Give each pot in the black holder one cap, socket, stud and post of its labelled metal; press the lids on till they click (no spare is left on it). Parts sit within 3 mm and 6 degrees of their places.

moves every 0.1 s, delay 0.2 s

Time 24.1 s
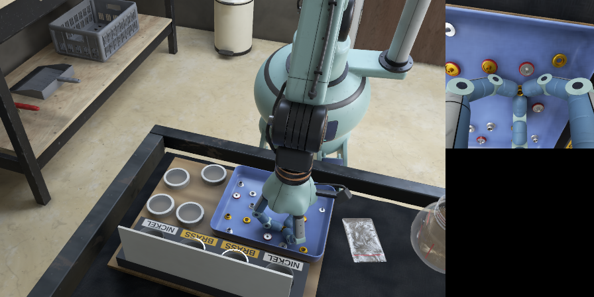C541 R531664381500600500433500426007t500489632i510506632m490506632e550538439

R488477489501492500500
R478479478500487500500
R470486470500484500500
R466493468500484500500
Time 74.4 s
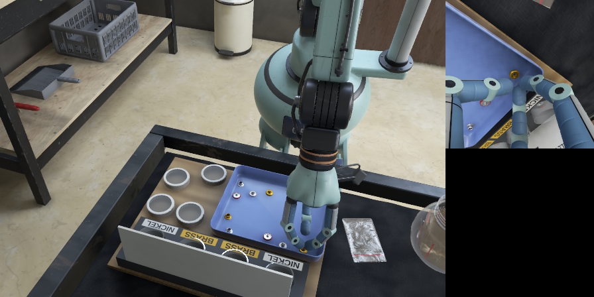C541 R538658369494595469482468407007t500482632i507504647m493503646e554533444

hold
R500501501m501501500
R500500505
R501500511
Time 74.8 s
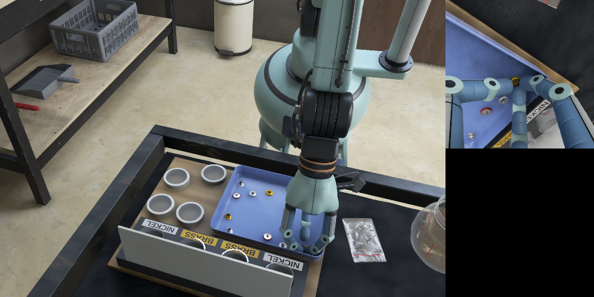C541 R538661369494595469481468407006t500482632i507504647m493504646e554534443

R501500515
R501500516
R501500514
R501500512
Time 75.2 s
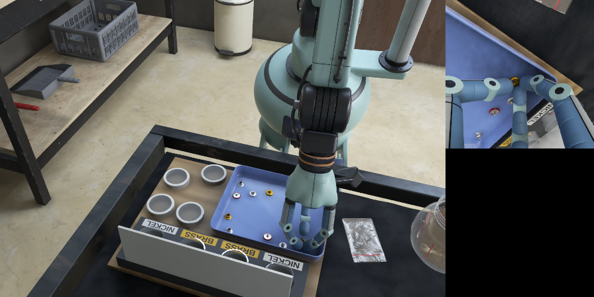C541 R539661374494595469481468407007t500482632i507505647m493504646e555532446

R500499506
R499496500
R499492498
R498488498500501500500
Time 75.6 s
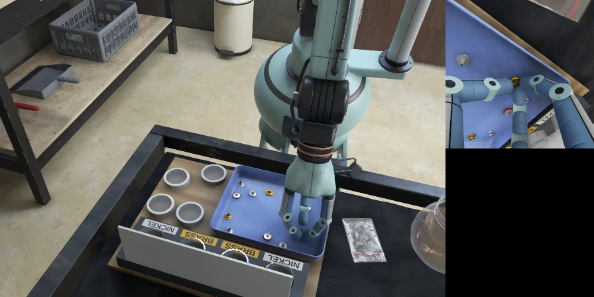C541 R539660378494595469481468407007t500482632i507505647m493504646e555530448

R494485496500504500500
R489484493501507500500
R485489490501508500500
R482495488500508500500
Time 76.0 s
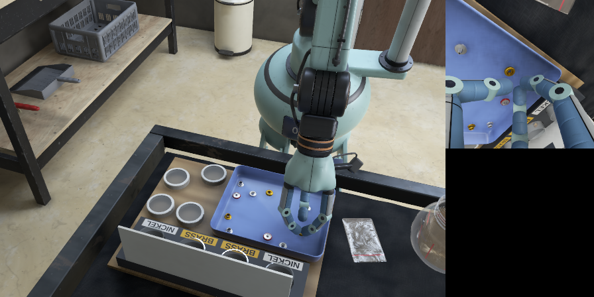C541 R537655376492595469477468408007t500482632i507505647m493504646e555529451

R484501489
R489503493500502500500
R495501497
R499500499
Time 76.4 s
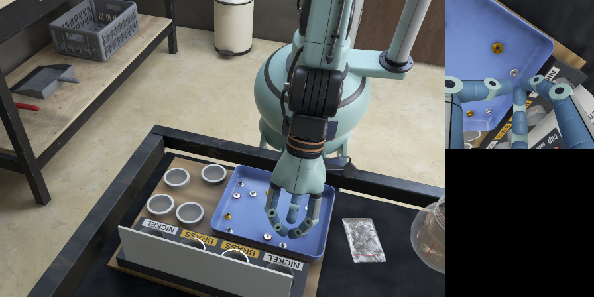C541 R530653372490595471469469410007t500482632i507505647m493504646e553530448

hold
hold
R500506500
R500512500
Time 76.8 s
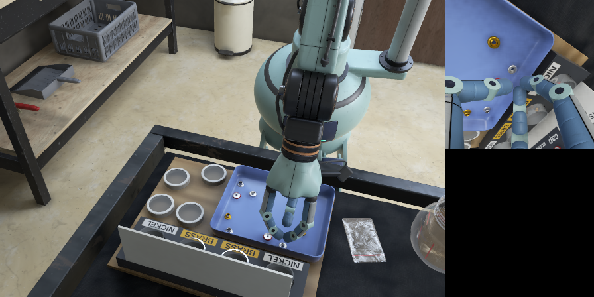C541 R529653371490595471468469410007t500482632i507505647m493504646e553531448

R500514500
R500513500
R500510500
R500507500
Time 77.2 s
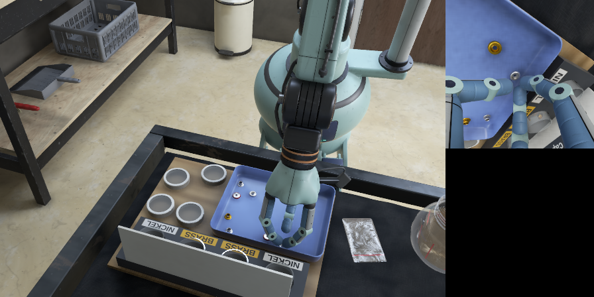C541 R529659371490595471468469410007t500482632i507505647m493504646e552533445

R500504500
hold
R502501504m501500500
R504500510
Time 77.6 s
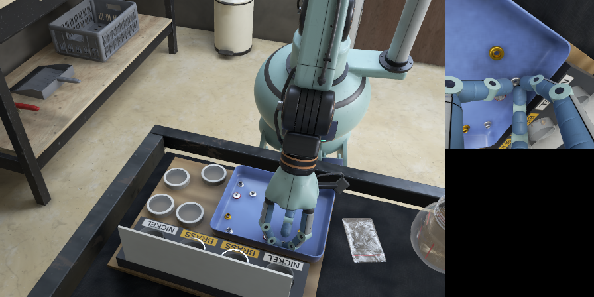C541 R529661371490595471468469410007t500482632i507504647m493504646e552534444

R505500514i500499500
R505500514m501499500
R504500512
R503500509i499499499
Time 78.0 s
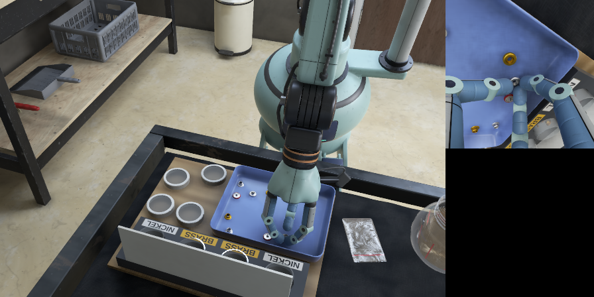C541 R531661376490595470468469410007t500482632i508504647m493504647e553532446

R501499504i498499499
R500496500i499500499
R499490498501500500500i499500500
R496484498504499499500
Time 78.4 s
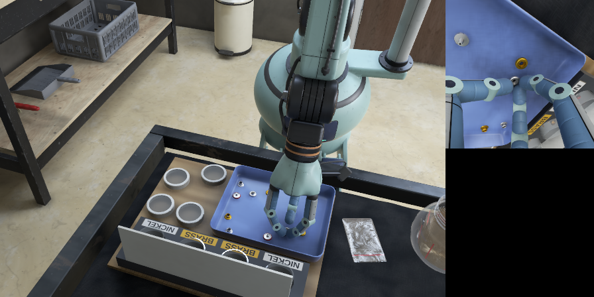C541 R532660379490595471468469410006t500482632i507504647m493504647e553531448

R487482494511498497500
R479485490515496495500
R478493490513497496500
R484500493507498498500
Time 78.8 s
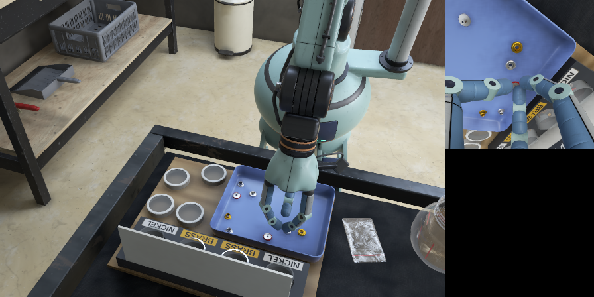C541 R527653376495599484471483406006t500482632i508504647m493504647e551532447

R492501497503499499500
Rm500500499
hold
hold
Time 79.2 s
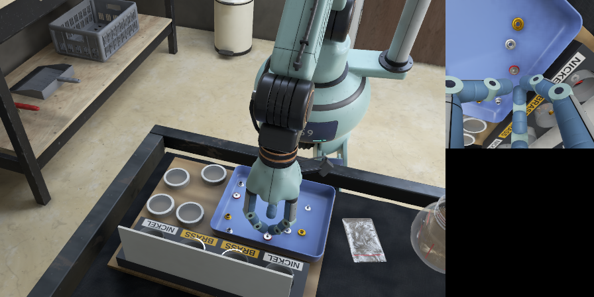C541 R523653375497600491472490404007t500482632i507504647m493504647e549535444

R499506500
R499512500m501500500
R500514499
R500513500
R500511500
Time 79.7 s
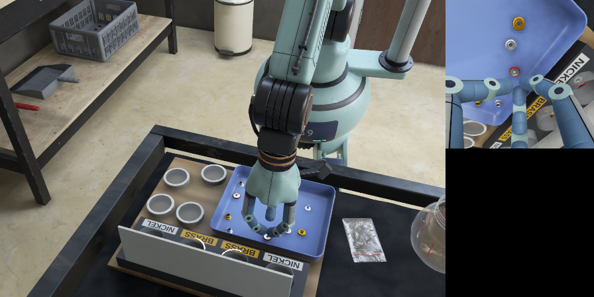C541 R522656375497600491472490405007t500482632i507504647m492504646e548536442

R500508500
hold
hold
R501500503
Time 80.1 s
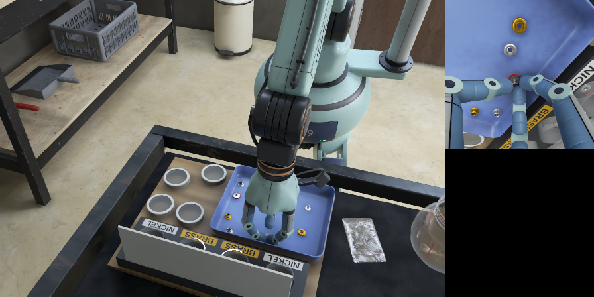C541 R522661375497600491472490405007t500482632i507504647m493504647e547538440

R501500506
R501500508
R501500507
R500498503
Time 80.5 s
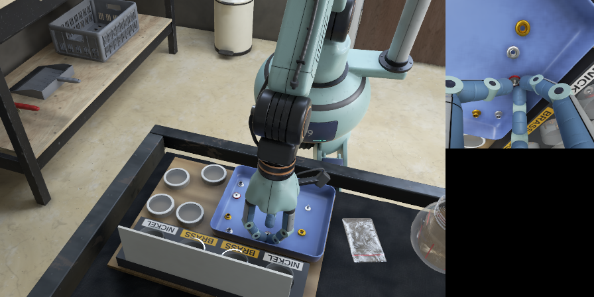C541 R523661377497600491472490405007t500482632i507504647m493504647e548537441

R499496499
R498491499499500500500
R495486501498501501500
R486484503494505503500
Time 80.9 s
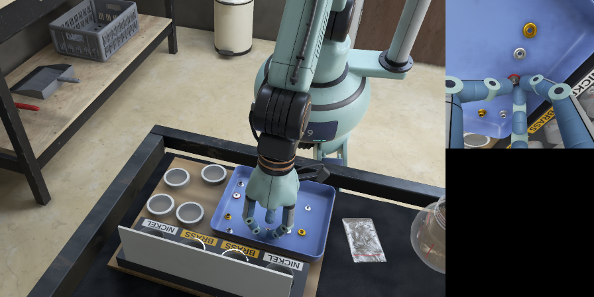C541 R523659377497599490472490405007t500482632i507504647m493504647e548535443

R476485505490508504500
R470491506489509504500
R470498506489509504500
R476501505492507503500
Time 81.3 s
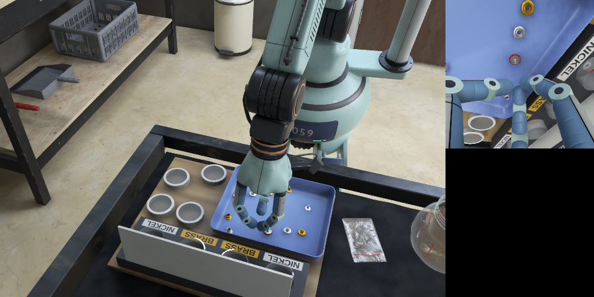C541 R515653379492598480465478409007t500482632i507504647m493504647e548531449

R484502503496503502500
R491502502
hold
hold
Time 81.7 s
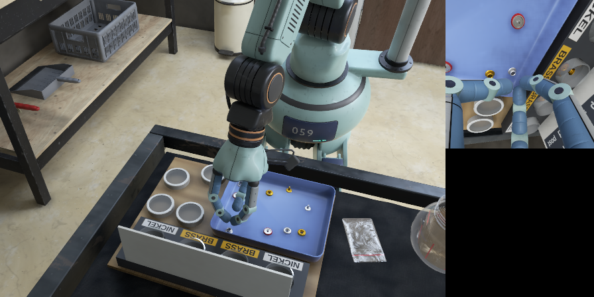C541 R505653380486595471459468415007t500482632i507504647m493504647e546531450

hold
R501506499
R501512500
R500514500
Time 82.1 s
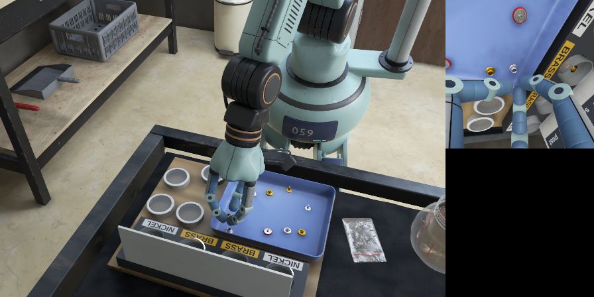C541 R505654380486595471459468415007t500482632i507504647m493504647e545531450

R500513500
R500511499
R500508499
hold
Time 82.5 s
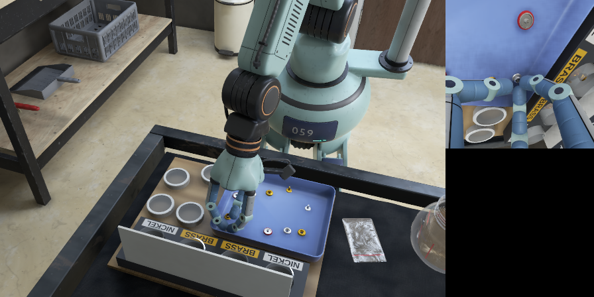C541 R505660380486595471459468415007t500482632i507504647m493504647e544534447

R501501501
R503500504
R507500508
R509500511
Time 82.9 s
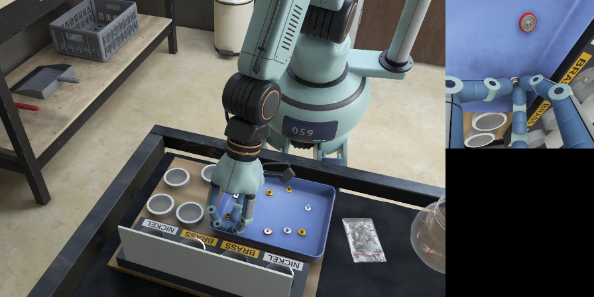C541 R506661381486595471459468415006t500482632i507504647m493504647e544534446

R510500512
R510500512
R510500512
R511500512
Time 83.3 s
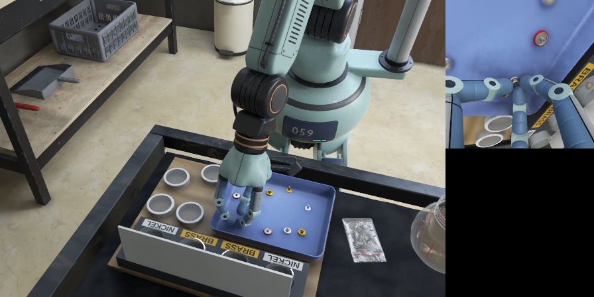C541 R510661386486595471459468415006t500482632i507504647m493504647e546531449

R511500512
R509501510
R506500508
R503499504
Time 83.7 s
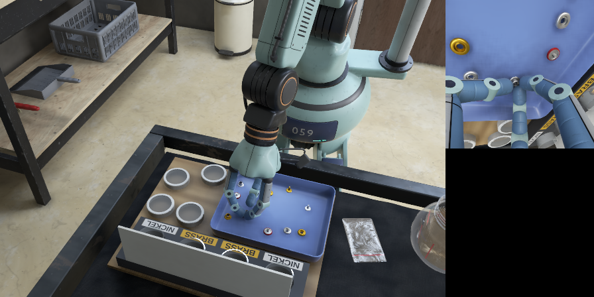C541 R514661391486595471459468415006t500482632i507505647m493504647e548529452

R500497500500501499500
R499492498501504499500
R499488499502509499500
R498488499502518499500
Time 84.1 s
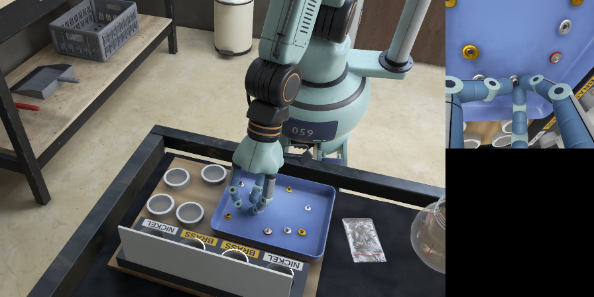C541 R515659392486595472456469416007t500482632i507504647m493504647e549528453

R497490498502525499500
R496492498502528499500
R494493498502530500500
R494495498501530501500
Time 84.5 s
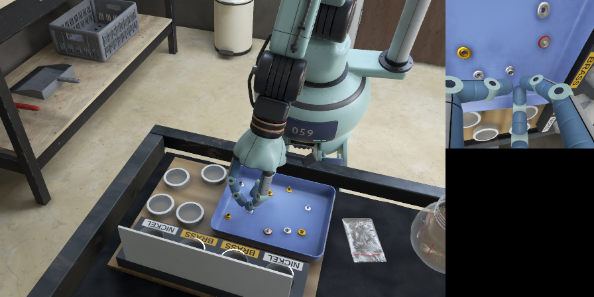C541 R514654391480596481431472434007t500482632i507504647m493504647e551527454

R494497497500529502500
R493498496500529502500
R493499496499530503500
R492500497499529504500
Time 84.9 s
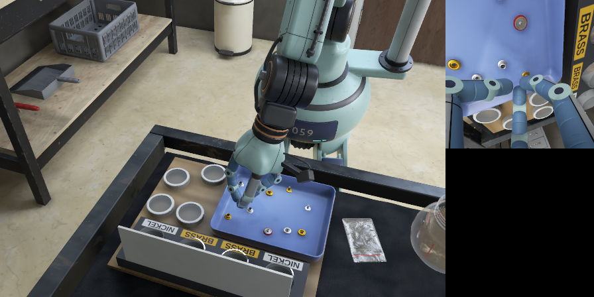C541 R511653390472596493409471469007t500482632i507504647m493504647e551529451

R491500497498527505500
R491502496498522505500
R491502497499515503500
R494502498499508502500
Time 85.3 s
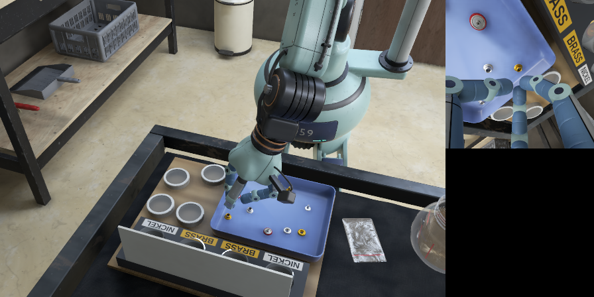C541 R507653389464593503407464507007t500482632i507504647m493504647e550533446

hold
hold
hold
R500506500
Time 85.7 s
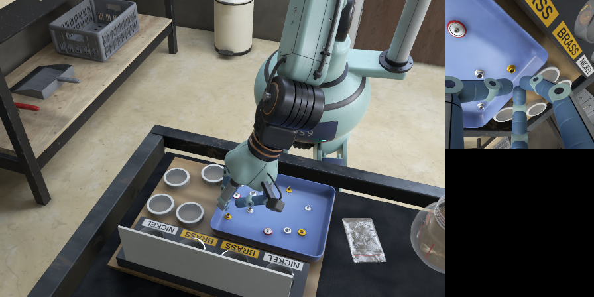C541 R505653389463593505408463514007t500482632i507504647m493504647e550534444

R501511500
R501513500
R501513500
R500511500
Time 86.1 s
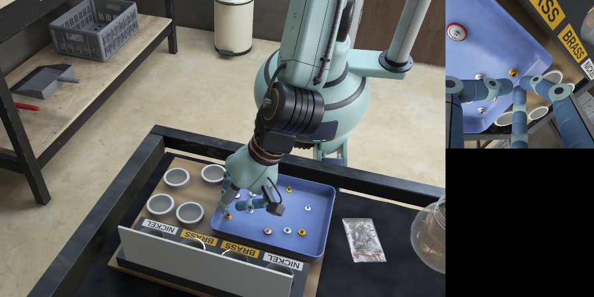C541 R505657389463593505408463513007t500482632i507504647m493504647e549535442

R500508500
R500504500
hold
R504501500
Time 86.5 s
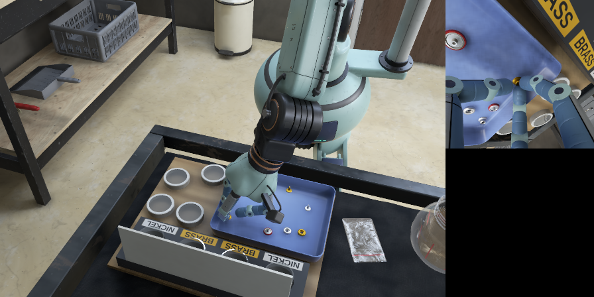C541 R505660389463593505408463513007t500482632i507504647m493504647e549537440

R509501500i499498499
R511501501m501499500
R509501501i499497499m502498500
R504500500
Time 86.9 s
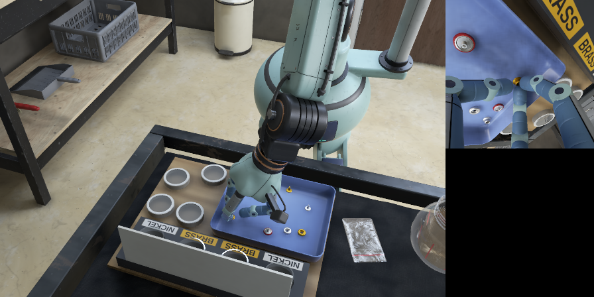C541 R508660389463593505408463514007t500482632i507504647m493504647e550536441

R500497500
R499492501499502499500
R500487503498505497500i499502500m500501499
R502485507495513494500
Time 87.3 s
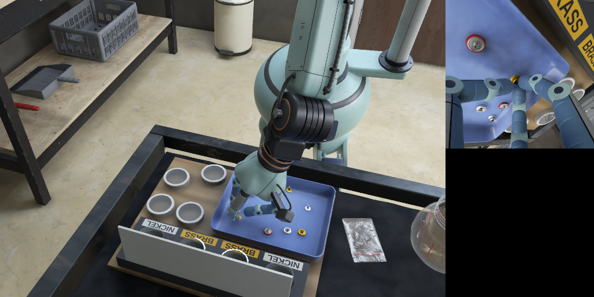C541 R509659389463593505408463515005t500482632i508502646m493503647e550535442

R504485510492521492500
R505489512492524490500
R506494514492525489500
R506497515493526489500
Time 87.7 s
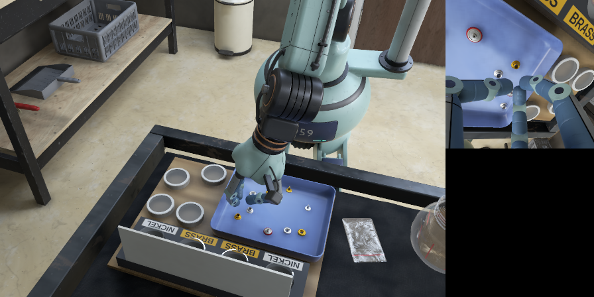C541 R511653393475597504413476542007t500482632i507504647m492504647e550531449

R507499515495526489500
R507500516496526489500
R507501517497524490500
R507501516498518492500
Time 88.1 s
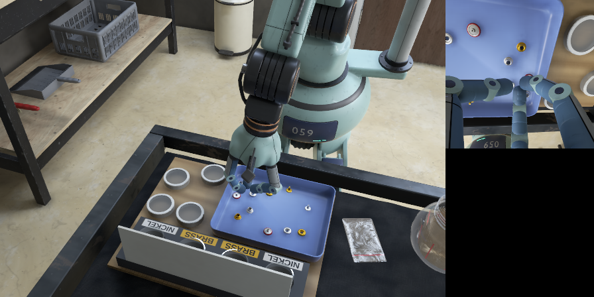C541 R515652399492600501434494575007t500482632i507504647m492504647e549528454

R506502512499510496500
R503502506500504498500
R501501502
hold
